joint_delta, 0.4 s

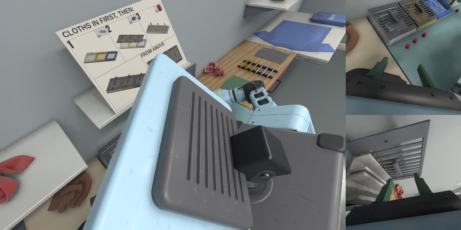R joints 77 66 -83 94 -24 -76 26, 590 -569 120, 73 -68 0, -1 0 100, 55. L joints 93 77 -76 136 77 -48 9, 425 213 154, 40 -53 -75, -79 -61 1, 79. Torso joints 435. Base. Camera 130 160 821, 44 -48 -76, -80 -59 -9

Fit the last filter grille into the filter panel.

R501489503472495517509498 B500500500
